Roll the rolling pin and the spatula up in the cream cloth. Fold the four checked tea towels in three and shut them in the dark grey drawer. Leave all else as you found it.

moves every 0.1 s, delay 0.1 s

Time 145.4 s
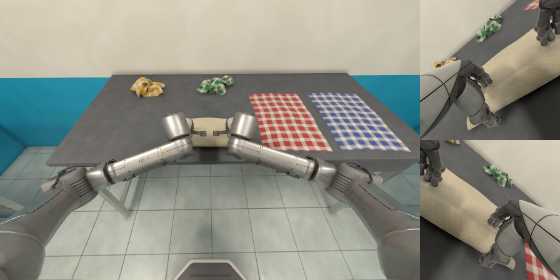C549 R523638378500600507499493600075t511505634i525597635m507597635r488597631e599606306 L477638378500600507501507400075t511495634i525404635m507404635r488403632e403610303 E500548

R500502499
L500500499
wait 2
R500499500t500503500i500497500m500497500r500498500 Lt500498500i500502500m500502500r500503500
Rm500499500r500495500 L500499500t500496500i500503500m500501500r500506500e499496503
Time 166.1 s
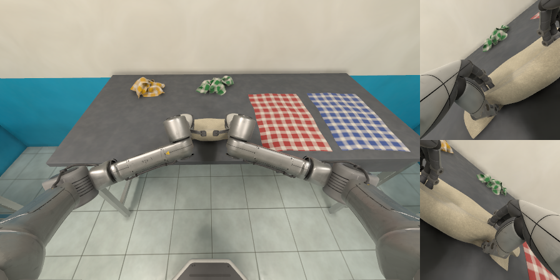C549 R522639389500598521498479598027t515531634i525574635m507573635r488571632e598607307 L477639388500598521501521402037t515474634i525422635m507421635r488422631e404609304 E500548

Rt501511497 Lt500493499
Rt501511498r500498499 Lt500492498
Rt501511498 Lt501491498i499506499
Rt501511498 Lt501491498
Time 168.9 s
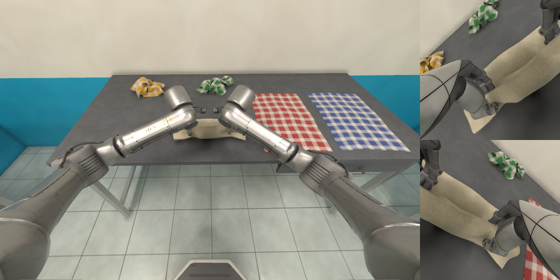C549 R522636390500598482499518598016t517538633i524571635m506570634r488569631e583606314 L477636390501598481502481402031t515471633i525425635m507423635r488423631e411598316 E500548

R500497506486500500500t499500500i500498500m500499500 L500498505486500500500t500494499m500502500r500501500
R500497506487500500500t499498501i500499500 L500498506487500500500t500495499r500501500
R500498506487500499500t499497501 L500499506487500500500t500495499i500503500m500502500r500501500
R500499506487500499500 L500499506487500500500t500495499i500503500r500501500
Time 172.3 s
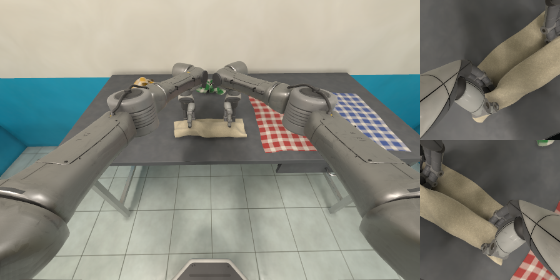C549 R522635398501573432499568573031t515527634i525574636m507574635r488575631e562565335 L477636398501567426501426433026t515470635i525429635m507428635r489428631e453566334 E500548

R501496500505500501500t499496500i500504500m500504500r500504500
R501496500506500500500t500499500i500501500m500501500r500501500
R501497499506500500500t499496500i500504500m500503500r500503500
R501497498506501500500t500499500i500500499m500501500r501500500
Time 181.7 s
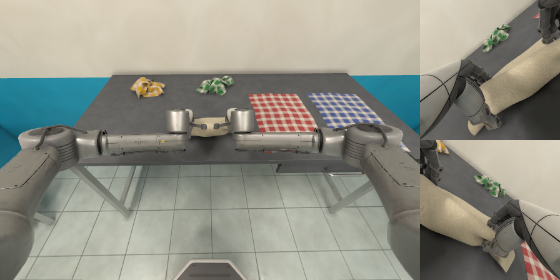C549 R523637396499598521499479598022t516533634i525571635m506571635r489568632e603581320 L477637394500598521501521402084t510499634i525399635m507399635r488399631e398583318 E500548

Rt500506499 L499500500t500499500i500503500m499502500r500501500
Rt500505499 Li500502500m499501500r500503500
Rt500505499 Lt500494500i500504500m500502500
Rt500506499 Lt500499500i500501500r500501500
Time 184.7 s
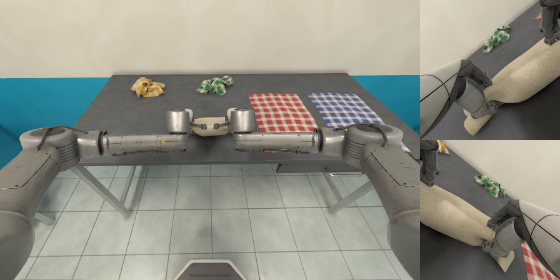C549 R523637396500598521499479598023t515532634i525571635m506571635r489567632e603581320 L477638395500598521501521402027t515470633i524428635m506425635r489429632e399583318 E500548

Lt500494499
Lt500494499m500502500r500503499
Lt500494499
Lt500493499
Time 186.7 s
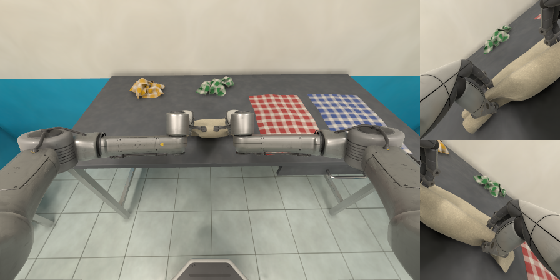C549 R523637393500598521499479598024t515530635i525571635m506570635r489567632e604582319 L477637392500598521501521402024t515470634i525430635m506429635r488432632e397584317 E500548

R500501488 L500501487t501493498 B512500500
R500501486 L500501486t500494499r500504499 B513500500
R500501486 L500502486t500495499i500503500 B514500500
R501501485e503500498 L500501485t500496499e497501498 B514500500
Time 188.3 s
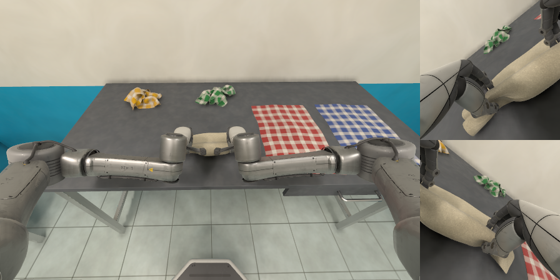C548 R523638367499598521499479598025t515529635i525571636m506570635r489567632e610587312 L477638367500598521501521402025t515472635i524431636m506430635r488433632e391589310 E500548

R500501486 L499501486r501501500 B514500500
R500501487 L499501487 B513500500
R500501488 L500502488 B512500500
R500501489 L500501488r500502499e500501499 B510500500
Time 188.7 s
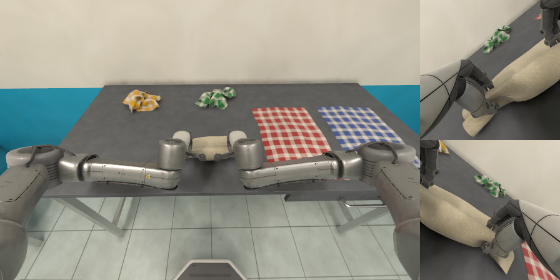C549 R523638361499598521499479598025t515529635i525571636m506570635r489567632e611588311 L477638361500598521501521402025t515472635i524431636m506430635r489432632e390591309 E500548

R500501490 L500501490 B509500500
R500501491 L500501492 B508500500
R500501493e500499501 L500501493r500501500 B507500500
R500501495 L500501494 B505500500
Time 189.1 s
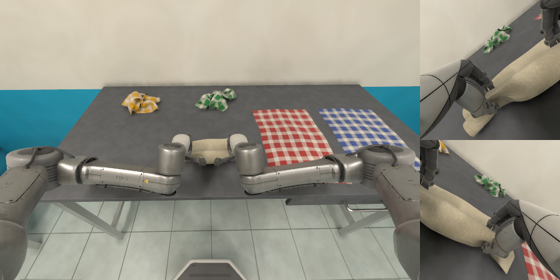C548 R523638357499598521499479598026t515529635i525571636m506570635r489567632e612590310 L477638357500598521501521402025t515472635i524431636m506430635r489433632e390591308 E500548

R500501496 L500501495 B504500500
hold
hold
R500500499
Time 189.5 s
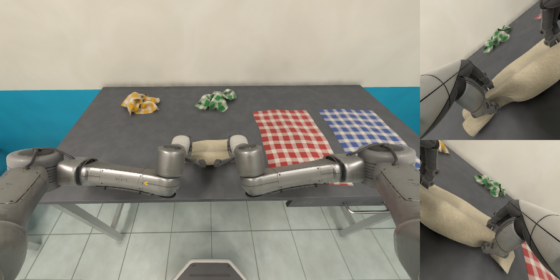C549 R523638356499598521499479598026t515529635i525571635m506570635r489567632e612589311 L477637356500598521501521402025t515472635i524431636m506430635r489432632e390592308 E500548

hold
hold
R500499499 L500499499
R500499500499500500500t501506499 L500499500499500500500
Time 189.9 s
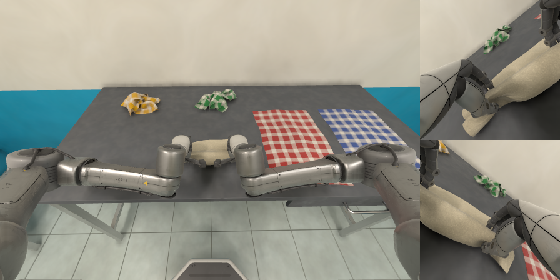C549 R523638356500598521499479598026t515529635i525571635m506570635r489567632e612589311 L477637356500598521501521402025t515471635i524431636m506430635r489432632e390592308 E500548

R500500501494500500500t501510498i500496499m500498500 L500500501494500500500r500501499
R500500503490500500500t501513497i499495499 L500501502490500500500i500501499m500502500r500498499
R500501504488500500500t501514496i499494498m500497499 L500501504488500500500t501496499
R500501504487500500500t501510498i500496499m500498500 L500501504487500500500t501495499r500499500
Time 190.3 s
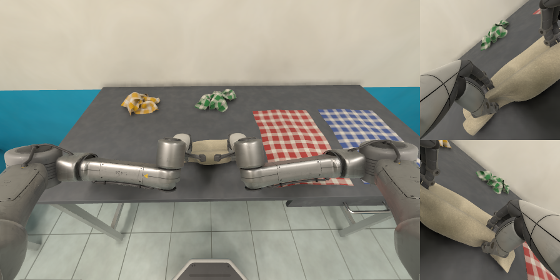C549 R523638357500599511499489599025t515530635i525571635m506570635r489568632e611587312 L477638356500599511501511401025t515471635i525430636m506430635r489431631e390590310 E500548

R500501505487500500500t501509498i500496499 L500501504487500500500m500501500r500503500
R499501505487500500500t501510498m500498499r500497499 L500502505487500500500t501490498i500504499m500502499r500505500
R499501505487501500500t501510498e495487510 L500501505487500500500t501488497i500506499m500503499e504487509
R500501505487501500500t501511497i499495499m500497499 L500501505487500500500t500498500i500501500m500502500r499500500e505487510
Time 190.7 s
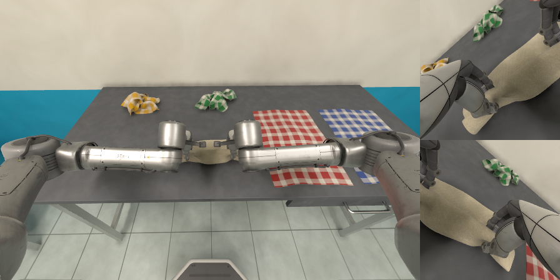C548 R523638358500600492498508600024t515530635i525571635m506570635r489568632e610582315 L477638358500600492501492400025t515471635i525430635m506430635r489432632e391586313 E500548

R500500506486500500500t501513497 L500501505486500500500t501496499m501500500r500501500e506489509
R500499506486500500500t501514496i499494498 L500500506486500500500t501491498i500502499m500501499r500503500e507490509
R500499506487500500500t501512497i500495498 L500499506486500500500t501488497i500505499m500503499e508490509
R500498506487500500500t501509498i500497499m500498499 L500498506486499500500t501488497e509491509
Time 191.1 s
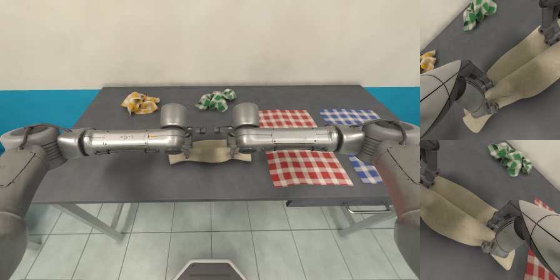C549 R523637360500596471499529596023t515531634i524570635m506570635r489567632e608576319 L477637359500596471501471404024t515471635i525430635m507430635r489433632e393580317 E500548

R500498505486500500500t501508498 L500498506487499500500t501489497e510492509
R500499505486500500500t501509498i500496499 L500499505487500499500t501492498i499502499
R500500506488500499500t501509498 L500500505488500499500t500493499m500501500
R499500506489500499500t501510497i499495499 L500500505489500500500t500493498i499502499
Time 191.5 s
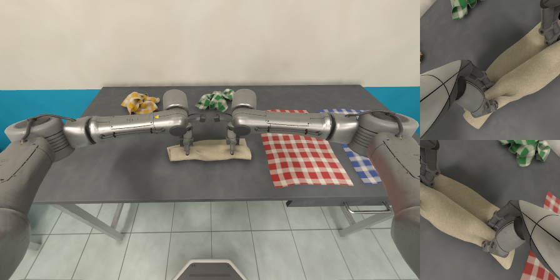C549 R523637362500588452499548588020t516533634i525569635m506570635r489566631e604573322 L477637361501588452501452412019t516466633i525432635m507432635r489434632e397576320 E500548

R500500505489500500500t501511497m500497499r500499500 L500500505489500500500t500493499
R500500505489500500500t501510497 L501500506489500500500t500493498
R500500505489500500500t501509497 L501500506489500500500t500493499i500503500
R500501505489500500500t500509498r500499500 L500501505489500500500t500493498m500502499
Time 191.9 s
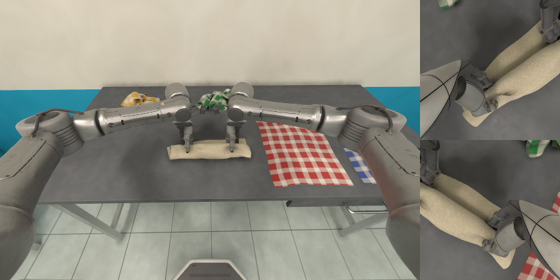C549 R523637364501578437499563578017t516535633i524569635m506569635r489565631e598572325 L477637363501578437501437422017t516465633i524432635m507432635r489434632e402575323 E500548

R499501504489500500500t500508498 L500500504489500500500t500494498
R500500503490500500500t500508498 L500500503490500500500t500493498i500504499r500502499
R500500501494500500500t500508498 Lt500494499
Rt500508498 Lt500494499
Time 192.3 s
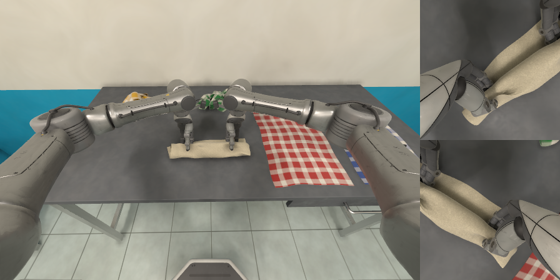C549 R523637365501567426499574567016t516536633i524569635m506568634r489564631e592571328 L477637364501567426501426433016t516464633i525432635m507432635r489435632e408575326 E500548

Rt500508498i500495499 Lt500494499
Rt500508498 Lt500494499
R500499499t500508498 Lt500495499
Rt500508498m500498500r500499500 Lt500496499r500502500
R500500500t500508498 L500500500t500498499i500503499m500502500
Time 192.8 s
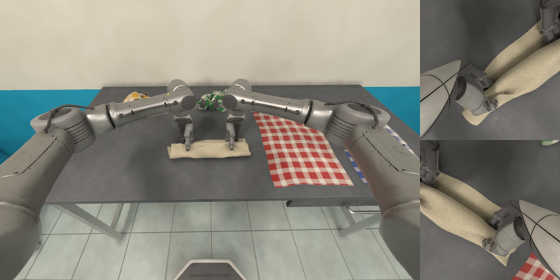C549 R523637365501567426499574567016t516537633i525569635m506568634r489564631e591571328 L477637364501567426501426433016t516463634i525432635m507432635r489435631e408575326 E500548

Rt500508498 L500500500t500499500i500502500
Rt500508498i499494499 Lt500499500i500501500m500501500
Rt500508498
Rt500508498m500497500r500499500
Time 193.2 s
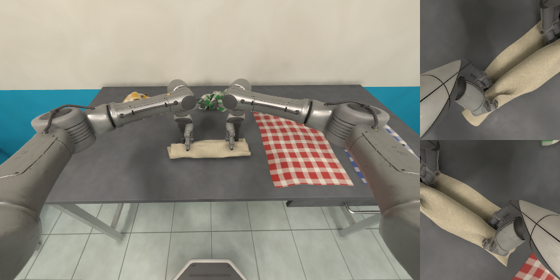C549 R523637365501567426499574567016t516537633i525569635m506568635r489563631e591572328 L477637365501567426501426433016t516465634i525432635m507433635r489436632e409575326 E500548

Rt500507499m500498500 Lt500499500
Rt500505499i500496499
Rt500504499r500499500
Rt500503499i500497499 Lr500502500
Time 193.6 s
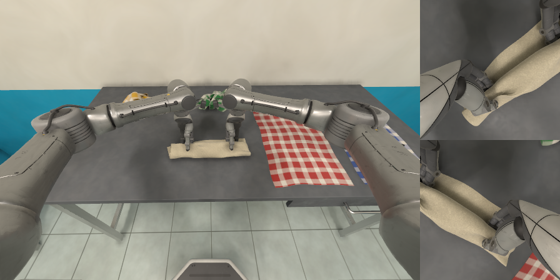C549 R523637365501567426499574567016t516536634i524569636m506567635r489563631e591572328 L477637365501567426501426433017t516465634i525433635m507433635r489436632e409575326 E500548

Rt500502500m500499500
hold
R500498500502500500500t500501500i500499500m500501500r500502500 L500498500502500500500t500501500i500499500m500499500r500498500
R500497501505500500500t500500499r500504500 L500497501504500500500r500496499
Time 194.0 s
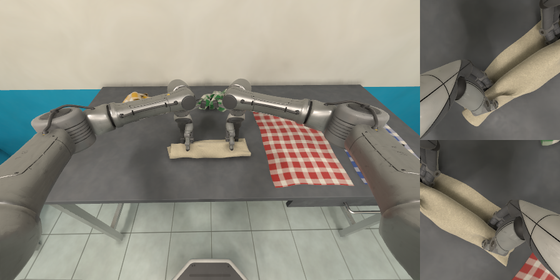C549 R523637365501567426499574567017t516535634i525568635m506567635r489562631e591572328 L477637365501567426501426433017t516465634i525433635m507433635r489437632e409575326 E500548

R500496502506500500500t499495500i500503500m500504500r500509500 L500496502505500500500t499505500i500496500m500496500r500491499
R500495502506500500500t500498500i500499500m500501500r500505500 L500495502506500500500t500501500i500499500m500499500r500496500
R500494503506500500500t499496500i500503500m500503500r500506500 L500495503506500500500t499504500i500497500m500497500r500495500
R500494503506500500500t500499500i500501500m500501500r500502500 L500495503506500500500t500501500i500499500m500499500r500499500
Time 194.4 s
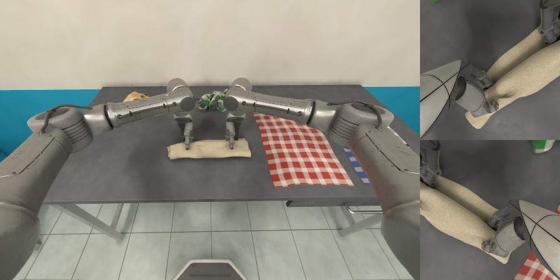C549 R522636367501572431499569572022t515532634i525570636m506570635r489569631e593571328 L477636366501572431501431428023t515469635i525430635m507430635r489430631e407574326 E500548

R500495502506500500500t499496500i500504500m500504500r500505500 L500494502506500500500t499504500i500496500m500496500r500495500
R500494500506500500500t500499500i500501500m500501500r500501500 L500494500506500500500t500501500i500499500m500499500r500499500
R500493498507500500500t499496500i500503500m500504500r500503500 L500493498508500500500t499504500i500497500m500497500r500496500
R500492496509500500500t500499500i500501500m500501500r500501500 L500492496509500500500t500501500i500499500m500499500r500499500
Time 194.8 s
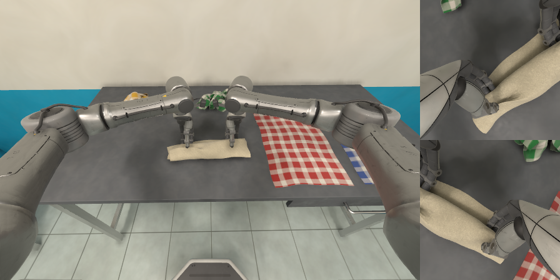C549 R522634368501578438499562578028t515529634i525573636m506573635r489574631e595570327 L477634368501578438501438422029t515471634i525427635m507427635r489426631e405573325 E500548

R501491494510500500500t499496500i500504500m500504500r500504500 L500490494510500500500t499504500i500497500m500496500r500496500
R500490493511500501500t500499500i500501500m500501500r500501500 L500490492510500500500t500501500i500499500m500499500r500499500
R500489492511500501500t499496500i500503500m500503500r500503500 L500490492510500500500t499504500i500497500m500497500r500497500
R500490492510500500500t500499500i500501500m500501500r500501500e510496496 L500490493510500500500t500501500i500499500m500499500r500499500e491496496
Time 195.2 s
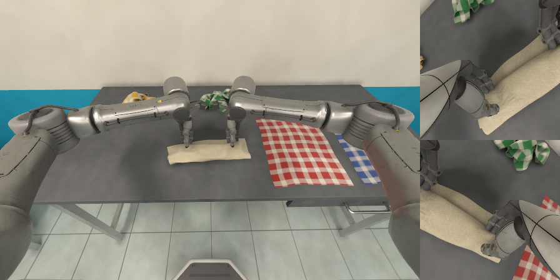C549 R523631367501587450499550587034t515526634i525576636m506576635r489577631e601569325 L477631366501587450501450413034t514474634i525424635m507424635r489423631e400572323 E500548

R501492493510500500500t499496500i500504500m500504500r500504500 L500491494510500500500t499504500i500496500m500496500r500497500
R500493494509500500500t499494500i500506500m500506500r500506500 L500493494510500500500t499506500i500494500m500494500r500494500
R500496496506500500500t498491500i500509500m500509500r500509500 L500496495506500500500t499509499i500491500m500491500r500491500
Rt498489500i500510500m500510500r500510500 L500498498502500500500t498510499i500490500m500490500r500490500
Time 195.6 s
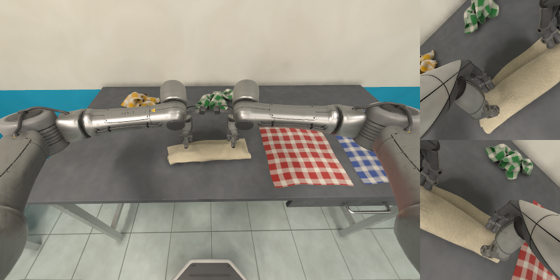C549 R523628365500593464499536593042t514522634i525580636m506580635r489581632e605568323 L477628365501593464501464407043t514478635i525420635m507420635r488420631e395572321 E500548

Rt498489500i500511500m500511500r500511500 Lt498511500i500489500m500489500r500489500
Rt498489500i500511500m500511500r500511500 Lt498511500i500489500m500489500r500489500
Rt498489500i500511500m500511500r500511500 Lt498511500i500489500m500489500r500489500
Rm500508500 Lr500492500
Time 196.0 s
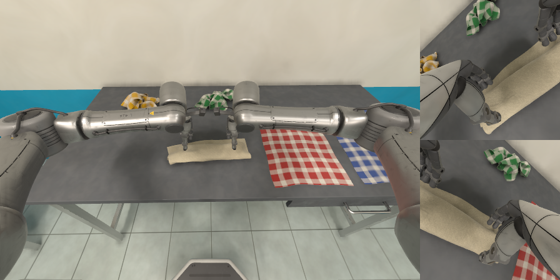C549 R523628365500594466499534594069t512508634i525594636m507594635r489595632e606568322 L477628364501594466501466406070t512492634i525406636m507406635r488406632e395572320 E500548

Rm500504500 Li500496500
Ri500500499m500498500r500499500 Lt500498500i500501500m500502500r500501500
R500499500501500500500t500502500i500497500m500496500r500496500 L500499500501500500500t500499500i499500500m499500500r500504500
R500500501502500500500t501504500i500496500m500495500 L500500500502500500500t500495500i500503500m500501500r500506500
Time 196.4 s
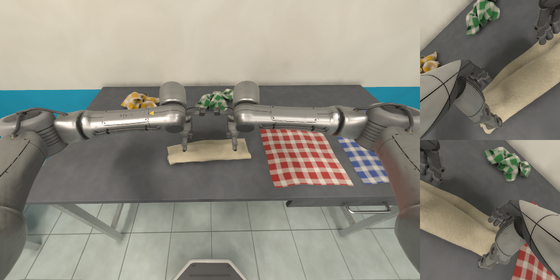C549 R523627365500594466499534594083t510501634i525600635m507600635r489601632e606568323 L477627365501594466501466406082t511498634i525400636m507400635r488399632e395572320 E500548

R500500501502500500500t501507500i500495500m500495500r500496500 L500500500503500500500t500499500i500501500m500501500r501500500
R500500502502500500500t501508500i500495500m500494500r500495500 L500500500t501497500i500504500m500505500r500502500
R500500503503500500500t501509500i500495500m500495500 L500500501502500500500t501495500i500506500m500508500r500504500
R500500504t501508500i500494500m500494500r500495500 L500500502503500500500t501491500i500509500m500510500r500509500
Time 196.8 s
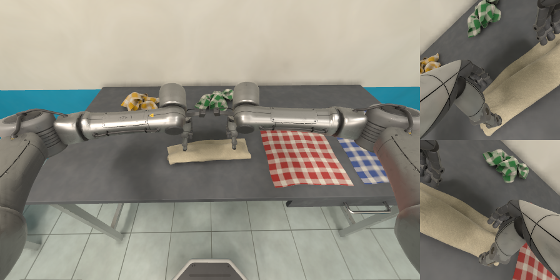C549 R523628367500595469499531595068t512509634i525594635m506593635r489594632e606568322 L477628365501595469501469405075t511495634i525403636m507403635r489403632e395572320 E500548

R500500504502500500500t501509500i500492500m500495500r500493500 L500500502503500500500t502490500i500510500m500510500r500510500
R500500504503500500500t500503500i500495500m500494500r500491500 L500500501502500500500t502489500i500510500m500510500r500511500
R500500504503500500500t501504500i500494500m500493500r500490500 L500501501502500500500t502490500i500510500m500510500r500510500
R500500504502500500500t501504500i500494500m500494500r500495500 L500501501503500500500t501491500i500505500m500505500r500505500
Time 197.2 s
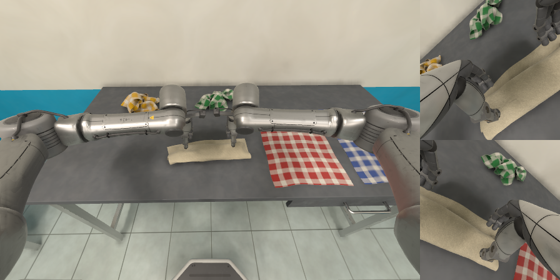C549 R523628369500596472499528596053t513517634i525586636m506586635r489585632e606569322 L477628367500596472501472404050t513482634i525416636m506417635r489416632e394573320 E500548

R500500504502500500500t501507500i500492500m500493500r500495500 L500501502t501491500i500505500m500505500r500505500
R500501503503500500500t501509500i500491500m500494500r500493500 L499500502502499500500t500498500i500507500m500506500r500507500
R500501503503500500500t502510500i500490500m500492500r500491500 L500501501503500500500t501497500i500510500m500509500r500509500
R500501502503500500500t502510500i500494500m500491500 L500501500503500500500t501496500i500506500m500506500
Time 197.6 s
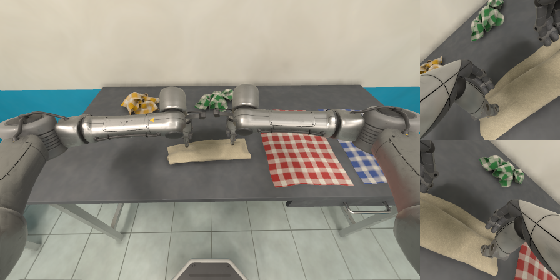C549 R523629371501597476499524597035t514525635i525576636m506577635r489577632e605570322 L477629368501597476501476403034t514474634i525424636m506425635r489424632e394574320 E500548

R500502501t502510500i500494500m500490500r500494500 L500501499502500500500t501492500i500506500m500505500r500506500
R500502500502500500500t501504500i500494500m500494500r500494500 L500501499502500500500t502490500i500506500m500505500r500506500
R500504499t501504500i500494500m500494500r500494500 L500504499t501497500i500506500m500505500r500506500
R501506498t500501499i500498499m500499499r500495500 L500507499501500500500t500497500i500505500m500505500
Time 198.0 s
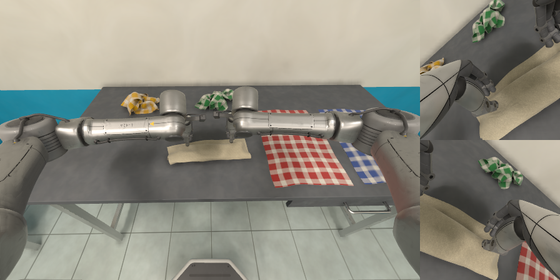C549 R522630372501598479498521598016t516535635i525567636m506567636r489568632e605571322 L477630368500598479501479402017t516465634i525433636m506432636r489433632e394575319 E500548

R501509499t501507498i499497499m500498499 L500509499i500502499m500501499
R500511499t500500499i500499500 L500511499t501493498i500504498m500501499
R499513499t500503500i500497500m500498500 L500512498t500499500i500501500m500501500
R500512499t500505499i500496499m500498500r500495500 L500512498t500499500m500500501
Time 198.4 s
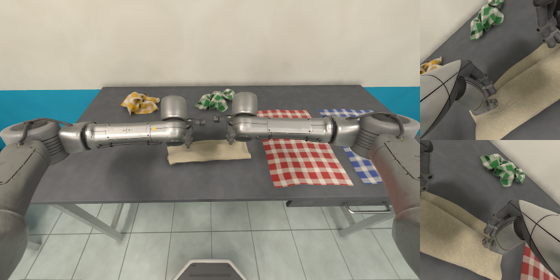C549 R522635372501598479498521598009t517539633i525564635m506564635r489565632e605573321 L477635368500598479501479402009t517461633i525438634m506435635r489435632e394577318 E500548

R500509499t500506499 L500510498t500497499i499502500m500501500r500505500
R500510498t500498501i500501501m500501501r500501499 L500511497t500495499i499504499m500501500r500506500
R500511498 L500510497t500497500
R500509498t499497501 L500507498t499499500i500502499
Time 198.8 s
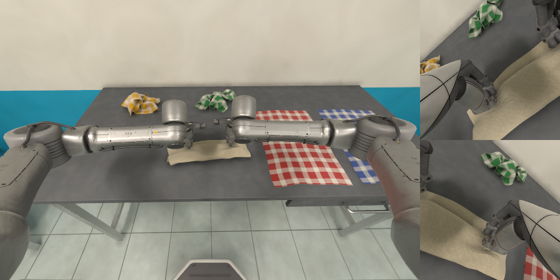C548 R522637373500598479498521598009t516537634i525562635m506563635r489562631e605576322 L477638369500598479501479402002t517457632i524440634m506437635r489440632e395580319 E500548

R500502496i500501500e501499500 L500502496t499505501i501494501m500498501r500495500
R500499493 L500501493t499504501i501494502m500496502
R500499491t500502500 L500501492i501493502m500495502e499498500
R500499491 L499501491i501494502m500495503
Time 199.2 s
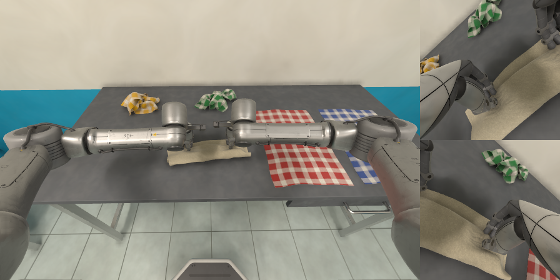C549 R522638370500598479499521598011t516536635i525564635m506564636r489564631e605576321 L477638366501598480501480402006t517460633i524439635m506439634r489437632e394580317 E500548

R500499491t500501500 L499501491m500495503
R500499490 L499501491t499506502i501495502
R501499489 L500500490i501498501
R501500488 L500500490i500502499
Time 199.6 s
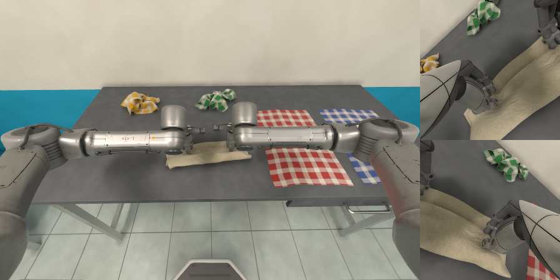C549 R522638366500598479499521598010t516538635i525564635m506564636r489564631e606576320 L477638363501598480501480402012t516462634i525433637m506435636r489436632e393580316 E500548

R500500488 L500500490t500502500i499504498m500500499
R500499489 L500499491t500499500i499503499m500502499
R500499493 Lt500499499m500502499
Lt500499499
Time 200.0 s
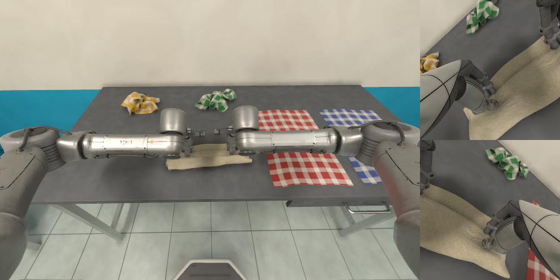C549 R523638362500598479499521598010t516538635i525564635m506564636r489564631e608577319 L477639360501598479501479402012t516464635i525436635m506435636r489436632e392581316 E500548

hold
R500499499t500499499 Lt500499500
L500499499t500501500i500498500m500499500r500498500
R500499500502500500500t499496500i500503500m500503500r500503500 L500499499501500500500m500498500
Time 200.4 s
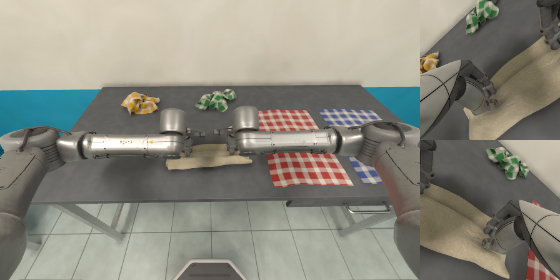C549 R523638362501598479499521598010t516538634i525564635m506564636r489564631e608577318 L477639360500598479501479402011t516463634i525437635m506436636r489436632e392581315 E500548

R500499501503500500500t500498501i500501500m500501500r500501500 L500499500503500500500t500501500i500499500m500499500
R500499501504500500500t499496501i500504500m500504500r500504500 L500499500504500500500t499503500i500497500m500497500r500497500
R500499502504500500500t500499500i500501500m500501500r500501500 L500498501504500500500t500501500i500499500m500499500r500499500
R500499502504500500500t500497500i500504500m500504500r500504500 L500498501503500500500t499504500i500496500m500496500r500496500
